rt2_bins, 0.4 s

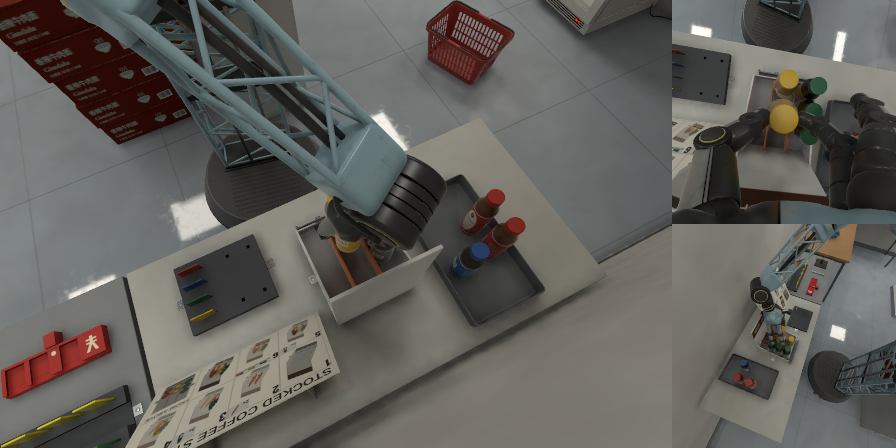R 655 247 309, -40 -9 -91, -30 95 4, 31, tips 0 -29 175, 30 95 176, 0 25 177, -30 97 176. Base. Camera 913 184 902, -38 5 -93, 24 97 -4

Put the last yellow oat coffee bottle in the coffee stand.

0 128 128 121 129 127 135 227 128 128 128 128 128 128 128 128 128 128 128 128 128 128 128
